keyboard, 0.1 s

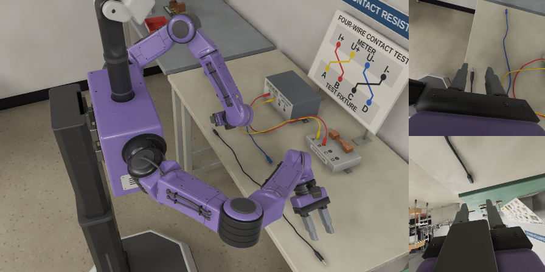R 333 964 653, 34 69 -64, 91 -6 41, 43. L 53 970 1177, -30 64 70, 92 -1 40, 41. Base. Camera 1060, 0 67 74, 100 0 0

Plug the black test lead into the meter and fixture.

R> f6 k1 L> f4
